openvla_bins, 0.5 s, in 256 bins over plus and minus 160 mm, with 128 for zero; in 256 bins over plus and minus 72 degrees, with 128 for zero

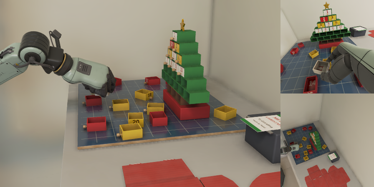R -127 -16 948, 11 49 86, 99 5 -15, 22, tips 19 27 149, 20 85 150, 8 52 80, -13 50 72. Base. Camera 363, -1 -95 -31

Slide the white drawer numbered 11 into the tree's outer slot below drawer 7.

167 107 147 135 170 139 16 128 128 128 128 128 128 128 129 126 128 129 126 128 128 128
